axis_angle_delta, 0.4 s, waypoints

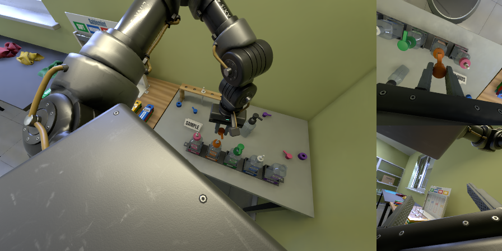R 154 172 263, 14 85 50, 78 -41 47, 110. L 398 149 239, 0 0 -100, -48 88 0, 25. Base. Head 43 56. Camera 101 48 707, 41 38 -83, 68 -73 0

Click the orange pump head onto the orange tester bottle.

right position: 0.1 0.0 0.0
left position: 0.1 0.1 -2.0; gripper: 1.5
base: 0.0 0.0 0.0
head: -0.1 0.0
